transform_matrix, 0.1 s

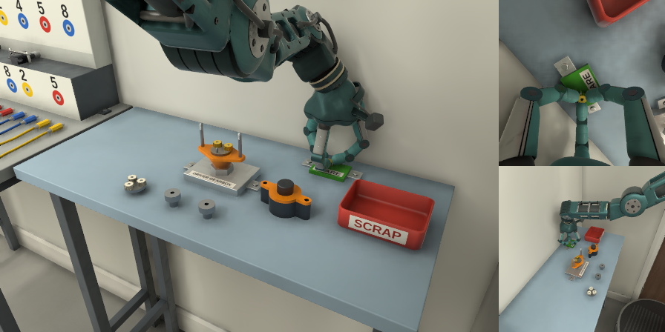R 625 110 9, 0 0 -100, -66 75 0, 12, tips 0 -14 137, 13 8 136, -12 7 137. Base. Camera 54 -204 393, 64 56 -52, 66 -76 -1
matrix: -0.747 -0.664 -0.002 0.625 -0.664 0.747 0.001 0.110 0.001 0.002 -1.000 0.009; gripper: 0.012; thumb: 0.000 -0.014 0.137; index: 0.013 0.008 0.136; middle: -0.012 0.007 0.137
base: 0.000 0.000 0.000

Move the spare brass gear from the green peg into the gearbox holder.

gripper: 0.003; thumb: 0.000 -0.009 0.137; index: 0.009 0.006 0.136; middle: -0.007 0.004 0.137
